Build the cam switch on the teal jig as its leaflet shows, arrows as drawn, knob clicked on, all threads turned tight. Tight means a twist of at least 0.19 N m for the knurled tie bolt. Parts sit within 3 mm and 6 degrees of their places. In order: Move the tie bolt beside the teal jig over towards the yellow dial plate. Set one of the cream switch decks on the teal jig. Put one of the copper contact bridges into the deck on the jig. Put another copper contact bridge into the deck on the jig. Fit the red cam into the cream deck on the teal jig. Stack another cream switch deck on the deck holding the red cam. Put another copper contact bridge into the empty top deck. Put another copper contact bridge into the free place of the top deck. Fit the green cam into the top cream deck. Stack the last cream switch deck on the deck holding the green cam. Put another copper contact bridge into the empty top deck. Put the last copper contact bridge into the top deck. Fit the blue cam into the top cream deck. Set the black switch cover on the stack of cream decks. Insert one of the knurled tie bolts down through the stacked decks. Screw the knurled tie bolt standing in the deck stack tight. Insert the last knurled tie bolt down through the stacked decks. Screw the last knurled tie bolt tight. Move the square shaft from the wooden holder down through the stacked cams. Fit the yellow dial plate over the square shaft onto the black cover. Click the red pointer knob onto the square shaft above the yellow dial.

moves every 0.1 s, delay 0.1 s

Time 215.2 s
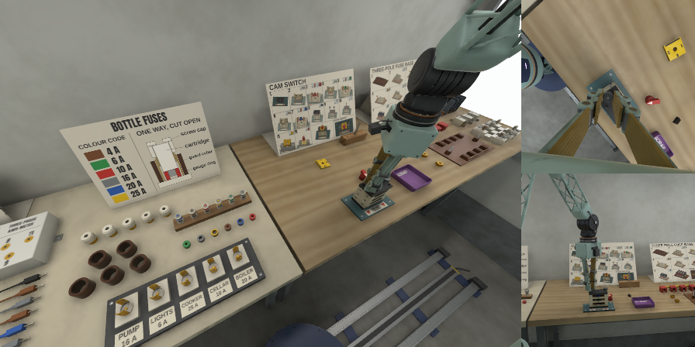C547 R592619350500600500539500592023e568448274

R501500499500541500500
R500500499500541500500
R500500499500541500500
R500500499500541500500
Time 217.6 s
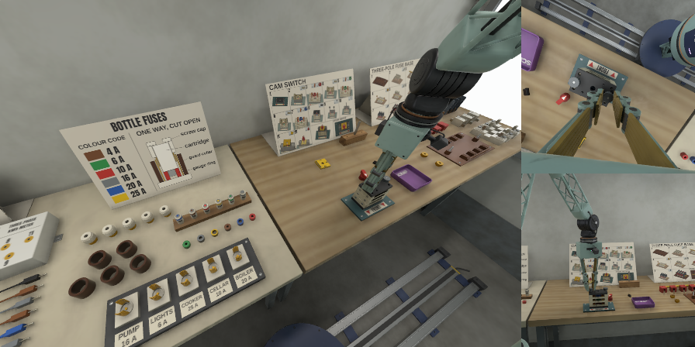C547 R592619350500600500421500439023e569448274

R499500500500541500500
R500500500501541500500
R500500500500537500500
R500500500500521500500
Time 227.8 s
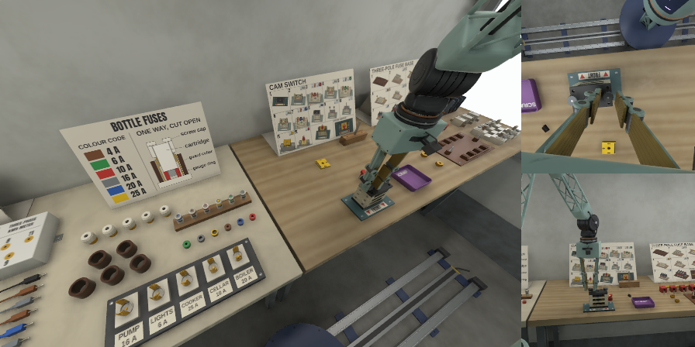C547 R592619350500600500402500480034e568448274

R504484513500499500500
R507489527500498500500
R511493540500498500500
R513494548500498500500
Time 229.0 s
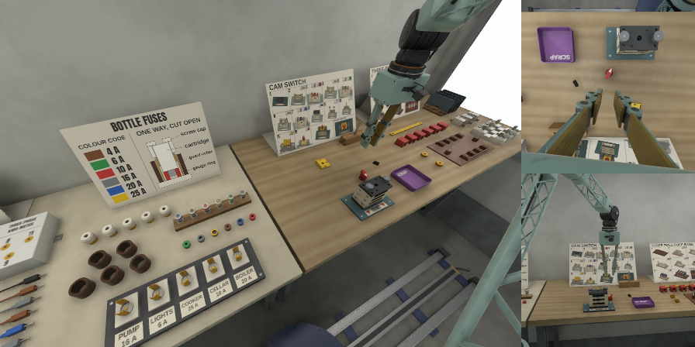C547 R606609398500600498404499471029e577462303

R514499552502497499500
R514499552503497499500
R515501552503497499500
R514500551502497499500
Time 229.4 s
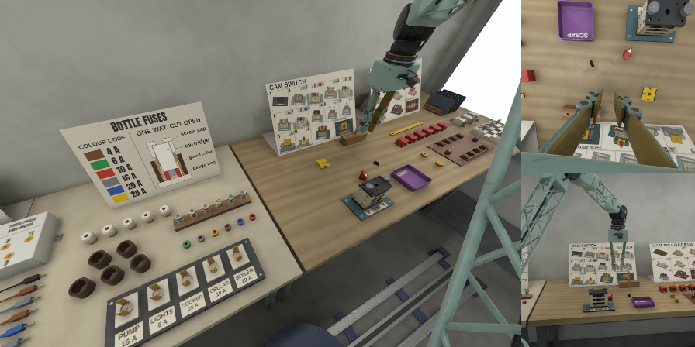C547 R612608419500600498406499467029e582474318

R514502550502497500500
R513502546
R512502538503498499500
R508503531502498499500
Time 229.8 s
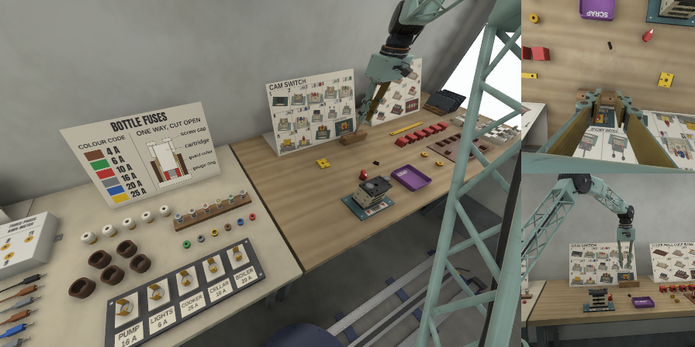C547 R618608440499600498407499463029e586488333

R506504521
R504505513
R502502505
hold
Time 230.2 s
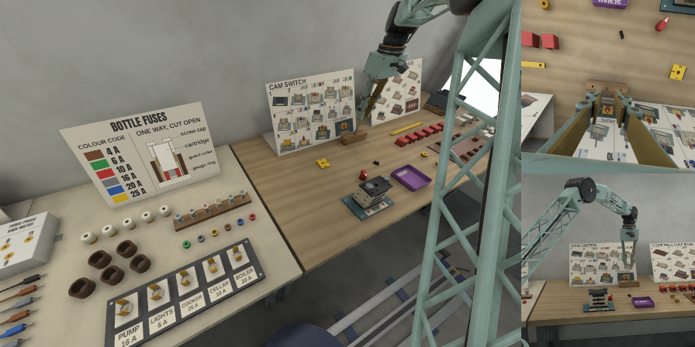C547 R621610449500600498408499461029e588497341

hold
hold
R500510500
R500519500
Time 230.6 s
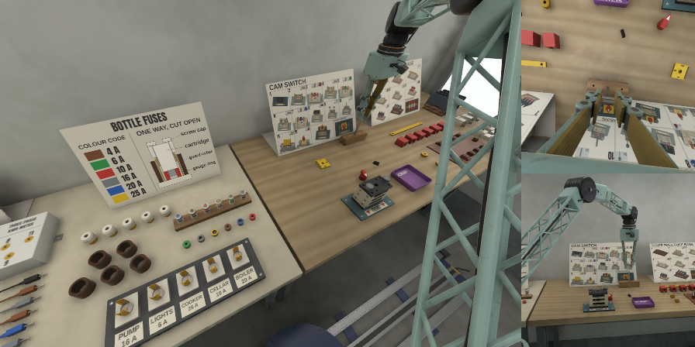C547 R621610450500600500408500461029e588496340

R500523501
R500519500
R500513500
R500509500501499500472
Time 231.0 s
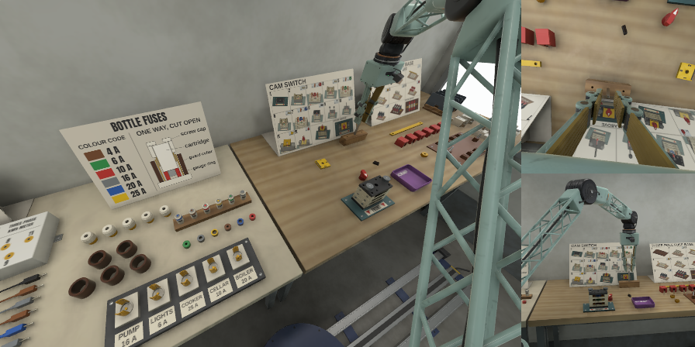C547 R621618450500600499408500461029e589498342

R500504500
R500502499
hold
hold
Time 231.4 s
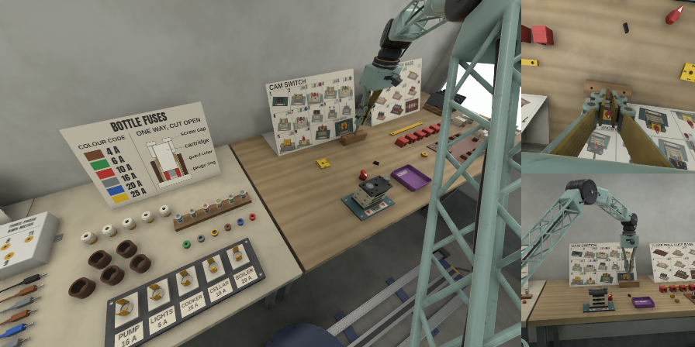C547 R621620450500600500408500461007e589498342

hold
hold
hold
R500488500
R500476500
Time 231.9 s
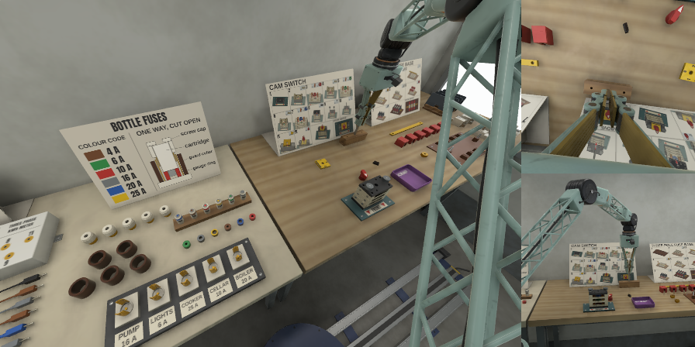C547 R621620449500600500408500461007e589498342

R500469499
R500474497
R497480484
R494484469
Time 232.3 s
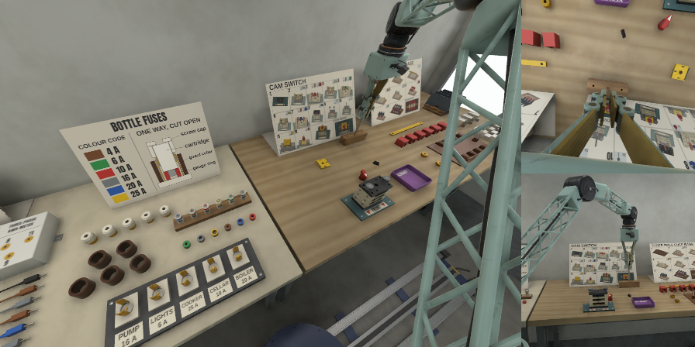C547 R621609448500600501408500461007e588495339

R491485456
R490487449
R490488446
R490489445
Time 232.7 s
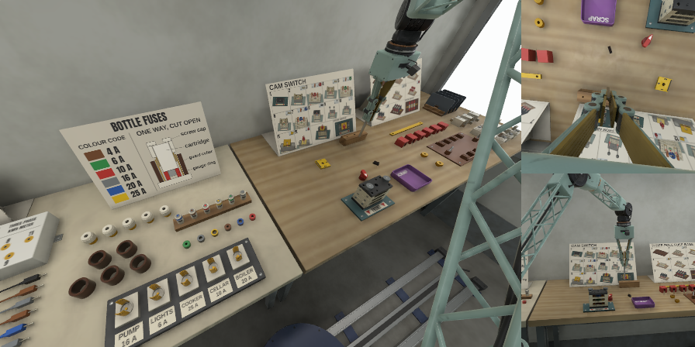C547 R617604430501600503408502461007e584479325

R489489445497499501500
R489490446
R489491445
R489492445497499500500
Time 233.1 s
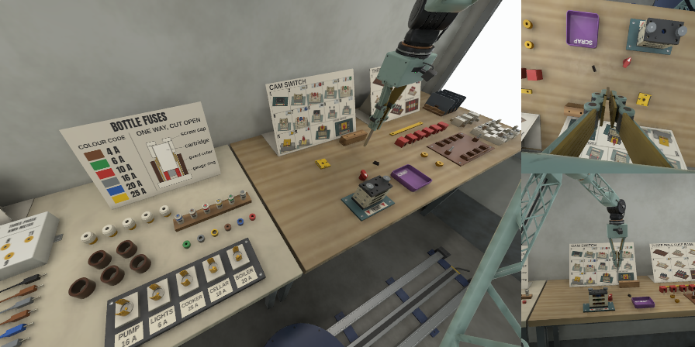C547 R613599406501600502408501460007e580464306

R489492445
R489492445
R490493445498499501500
R490494446
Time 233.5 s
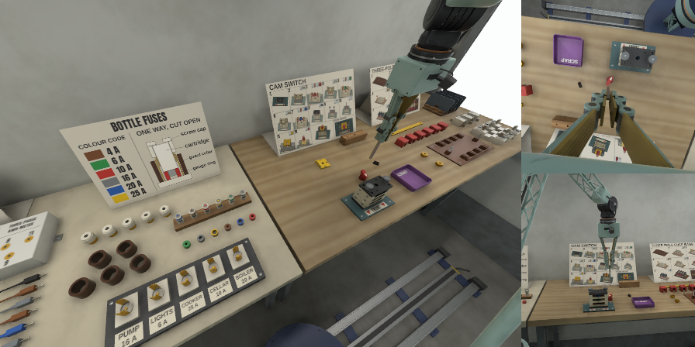C547 R608596383501600502409502459007e574454287

R490495447
R490496450
R492498458
R493501468497499501500
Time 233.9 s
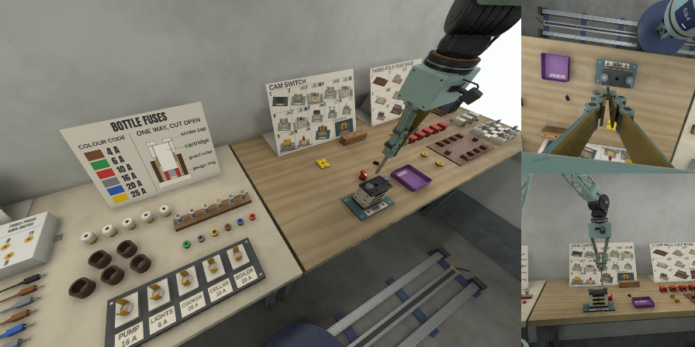C547 R603595361501600503409502458007e569446268

R496505482
R499508492
hold
hold
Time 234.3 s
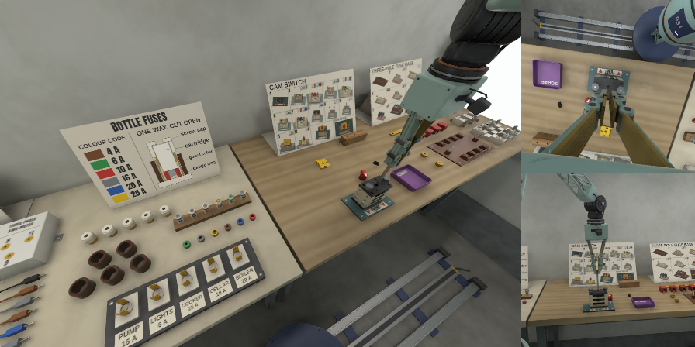C547 R602597354500600500409500458007e568444263

hold
hold
R500502500
R499504501
R500510501
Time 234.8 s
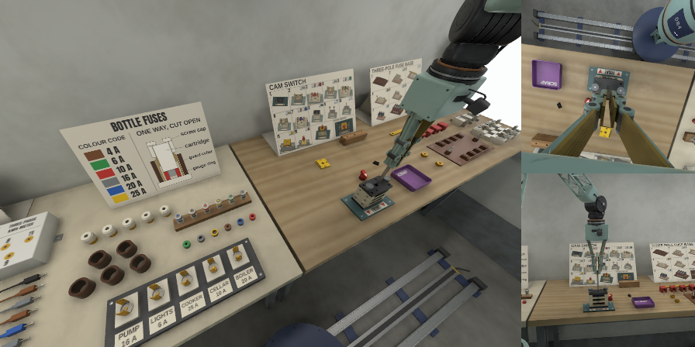C547 R602597354500600500409500458007e568444264

R500516500
R500521500
R500522500
R500522500
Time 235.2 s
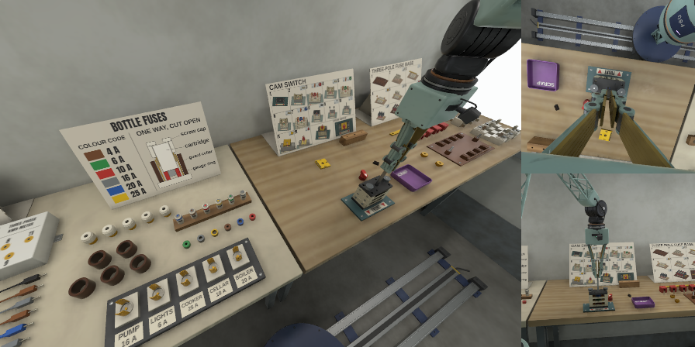C547 R602603354500600500409500458007e569446268

R500522500
R500522499
R500521500
R500516500
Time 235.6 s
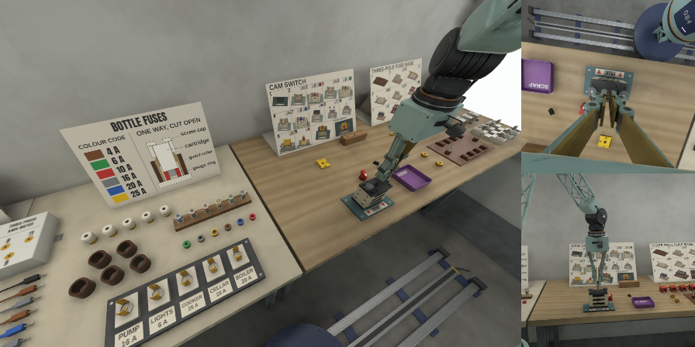C547 R602613354500600500409500458007e572448274

R500512500
R500509499
R500508500
R500504500
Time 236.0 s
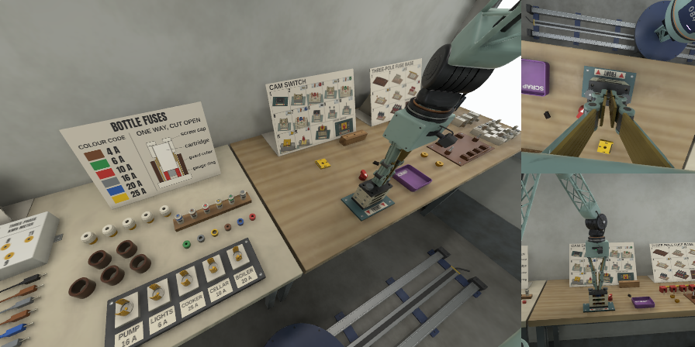C547 R602619354500600500409500458007e573449277

hold
hold
R500501500500500500510
hold
hold
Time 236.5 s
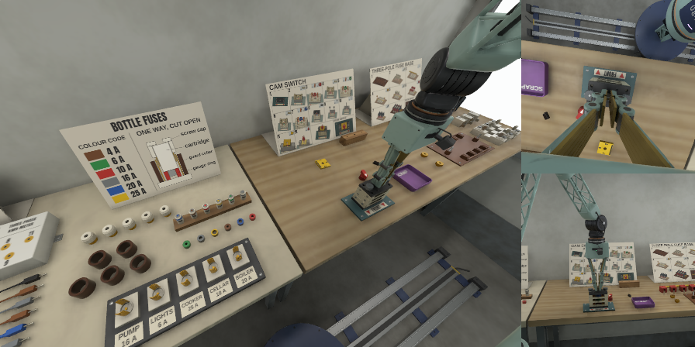C547 R602620354500600500409500458007e573450278

hold
hold
hold
R500494500
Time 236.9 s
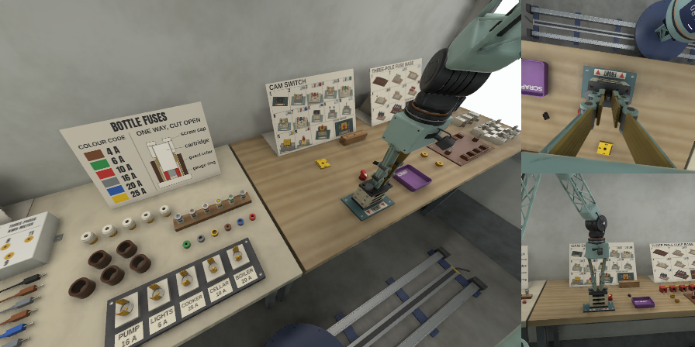C547 R602620354500600500409500458017e573450278

R500484500
R498479503
R495482508500501500500
R489492518500501500540
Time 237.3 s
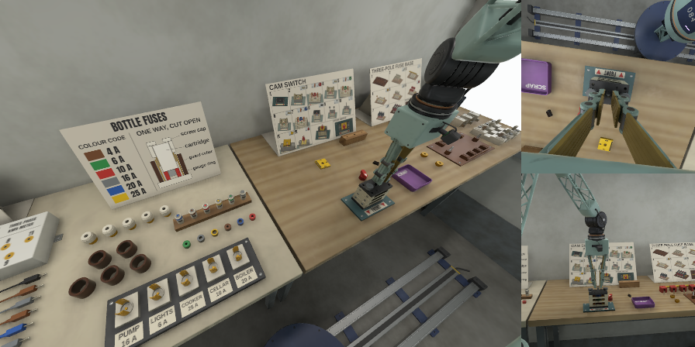C547 R601615355500600500409500458017e572448275

R482502530500502500540
R476511540500502500540
R475516542500502500540
R475518541500502501540
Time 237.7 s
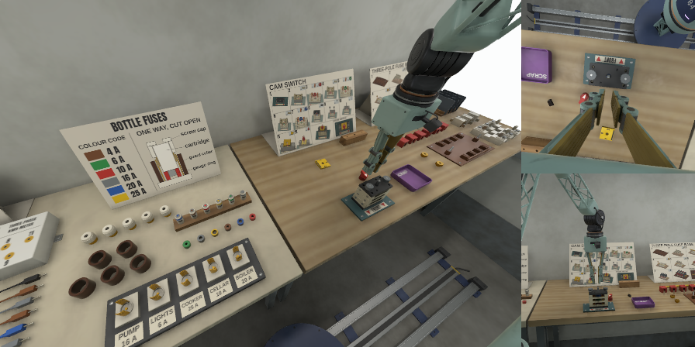C547 R595614366501600500408500460017e570451282

R475520542501503501540
R475522542502503501540
R475522540502502501538
R477523539502502501500
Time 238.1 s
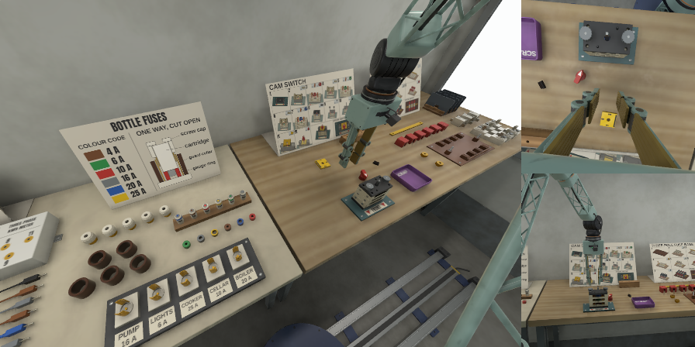C547 R584622384501600498407500464048e567459299

R478523537502502501500
R481521532
R485518526502501500500
R489514519
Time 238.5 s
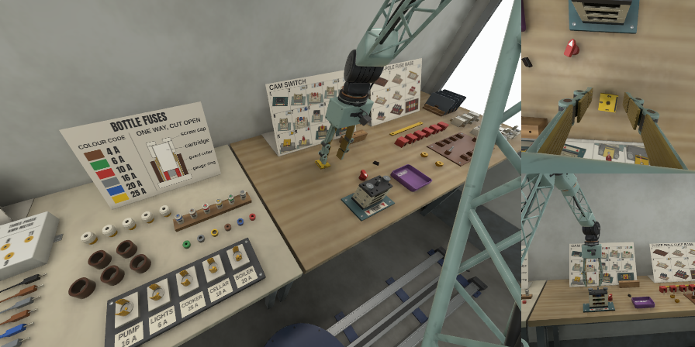C547 R575632399500600498406500466072e564468314

R493511512502501501500
R497507505
hold
R500500500
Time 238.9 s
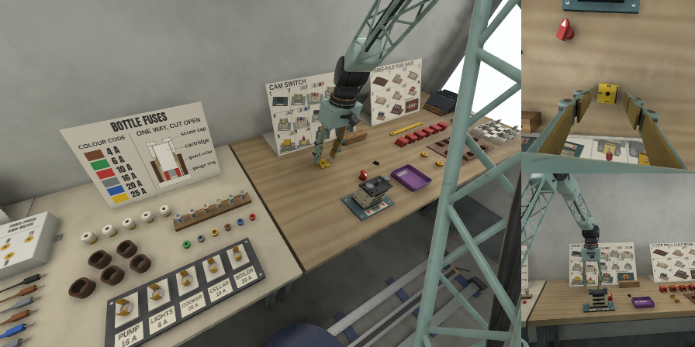C547 R572637405500600499405500468072e562472320

hold
R500500500501500500500
hold
R500500500
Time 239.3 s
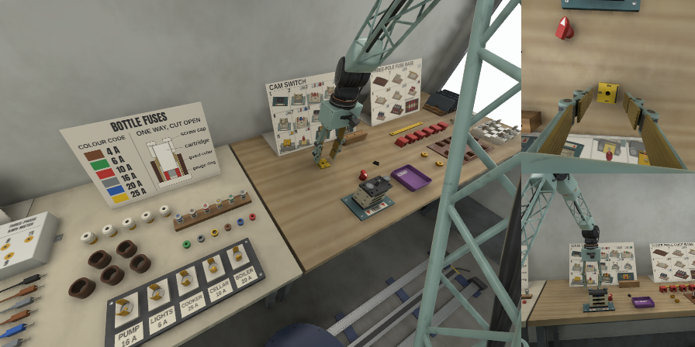C547 R572637405500600500405500468072e563471320

R500506500
R500515500
R500519501
R500515501
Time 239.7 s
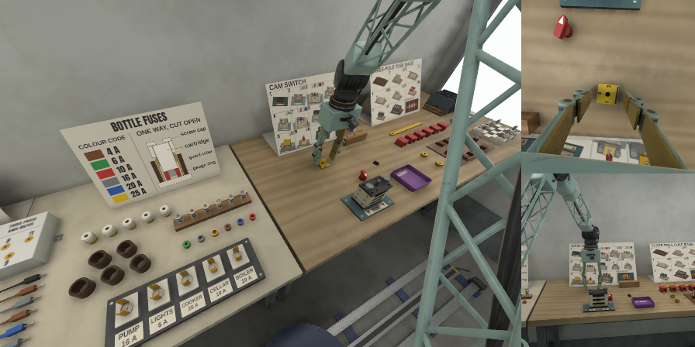C547 R572640405500600500405500468072e563473321

R500508500500500500476
R500504500
R500502500
hold
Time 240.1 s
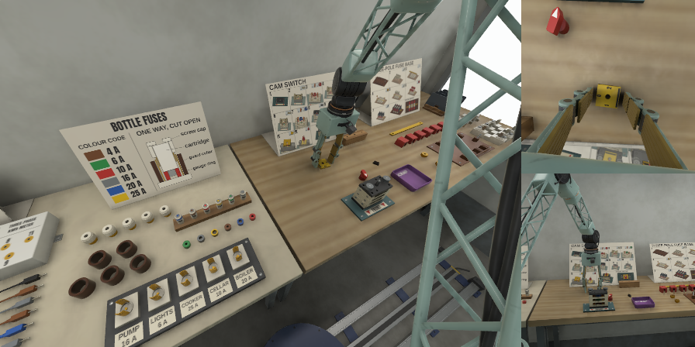C547 R572644405500600500405500468067e563475324

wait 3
R500500500500500500494
hold
hold
R503489496500497500500
R506478491500492500500
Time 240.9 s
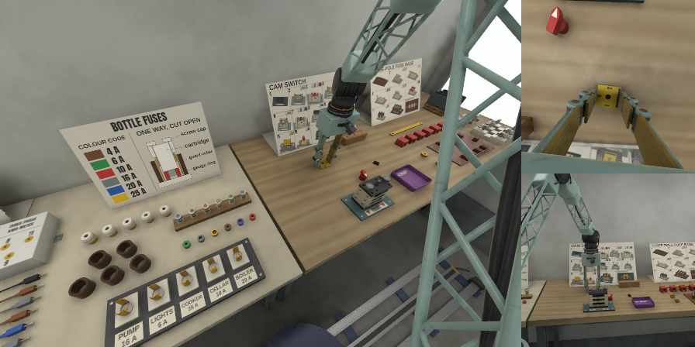C547 R572644405500600500405500468052e563475324

R511468481500482500500
R516468472500474500500
R520468465499468500500
R522470463499465500500
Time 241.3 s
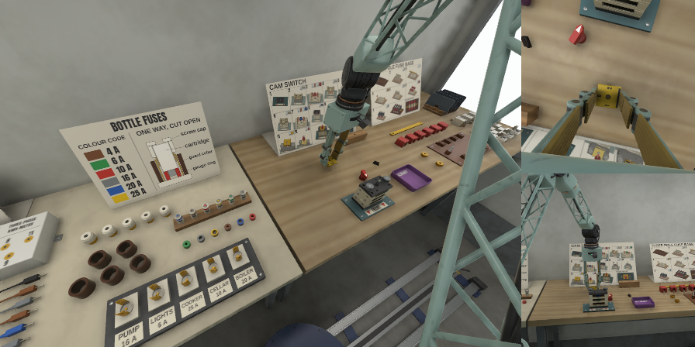C547 R576633398500600501416501446052e564467313

R523474462498465499500
R523476462498465499500
R523478463498464499500
R523479463497464499500
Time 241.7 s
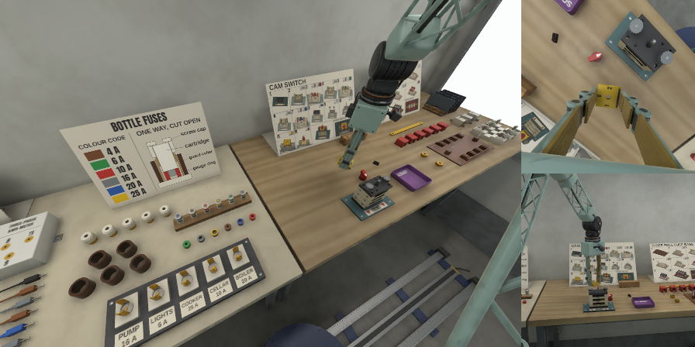C547 R585621382499600503454502411052e568457295

R523481462497465499500
R522483463498465499500
R521487466498468499500
R518490470498472499500
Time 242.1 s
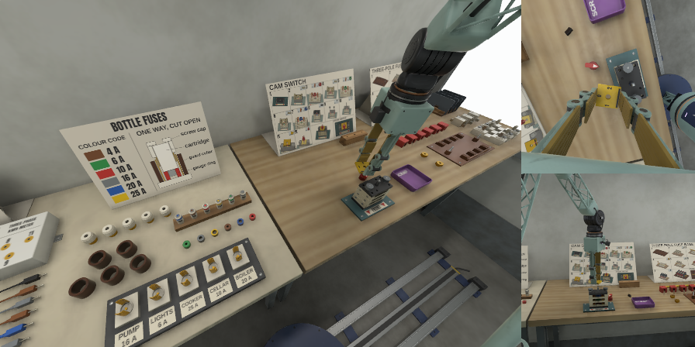C547 R594613366499600502505502400052e570450280

R515496477498477499500
R511501482498482499500
R507506489498489499500
R503508495499496499500
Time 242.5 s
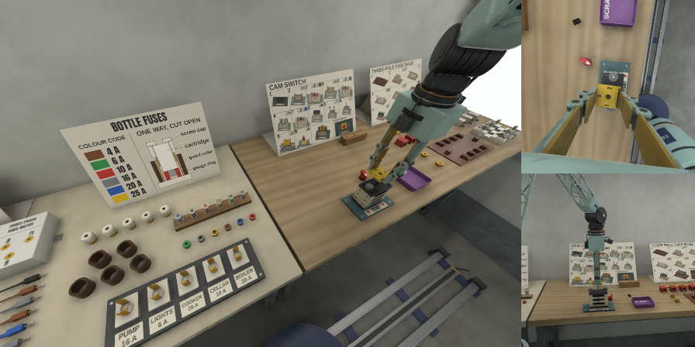C547 R601611355499600501539501408052e571447272

R501507500
hold
hold
hold
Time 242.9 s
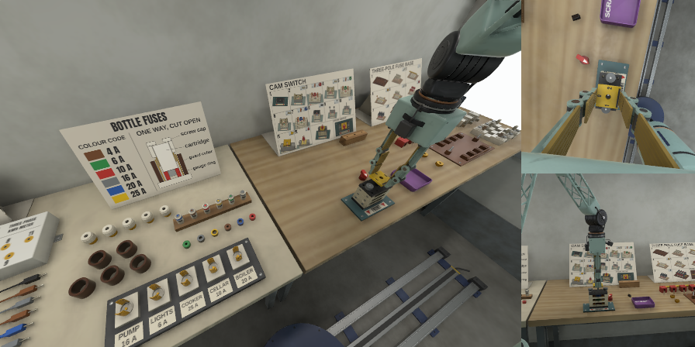C547 R602613354500600500543500410052e572448274

R500501500
R500504500
R500508500
R500512500
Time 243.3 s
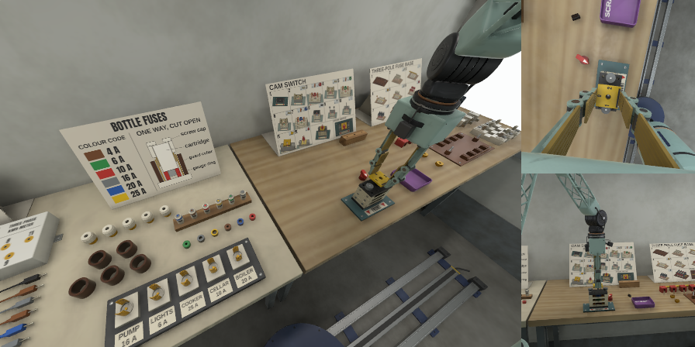C547 R602614354500600500543500410052e572448274

R500513500
R500511500
R500509500
R500507500
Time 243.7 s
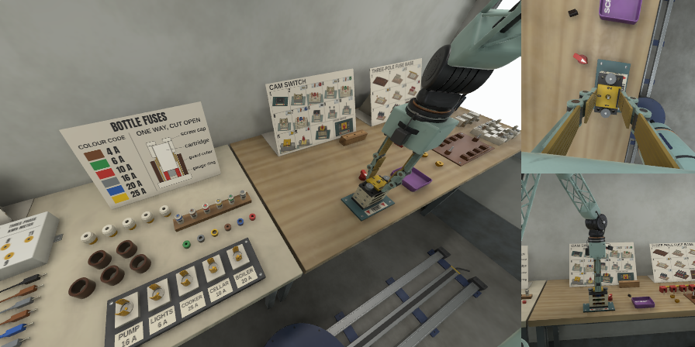C547 R601619354500600500543500410052e573449277

R500505500
hold
hold
R500500500
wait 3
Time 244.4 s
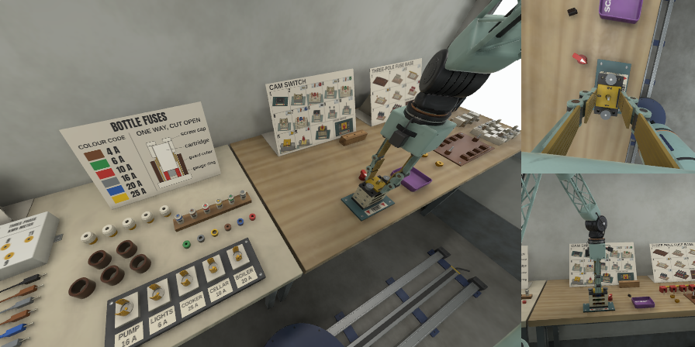C547 R601621354500600500543500410052e574450279

R500500500500500500510
hold
hold
hold
R500499500
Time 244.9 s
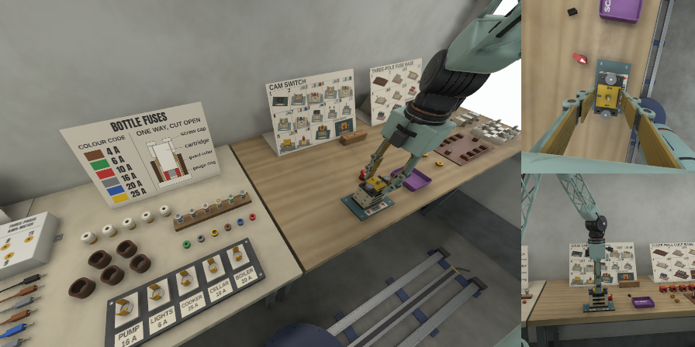C547 R601621354500600500543500410062e574450279

R500491501
R501480502500498500472
R503476511500488500500
R505481521500476500500
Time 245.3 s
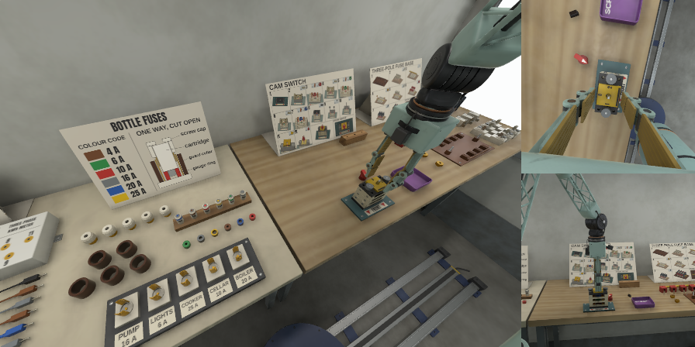C547 R602617355500600500544500410062e573449276

R507493531499467500500
R509502534499463500500
R509512536500461500500
R509517535501461500500
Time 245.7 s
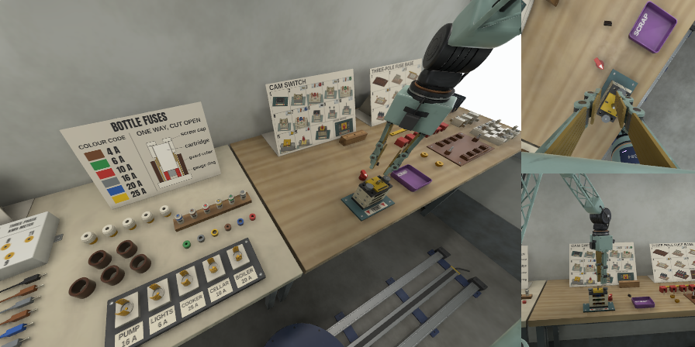C547 R605612366500600499577500436034e574451282

R508523532501465500500
R507527528501470500500
R505528521502477500500
R503527514502484499500
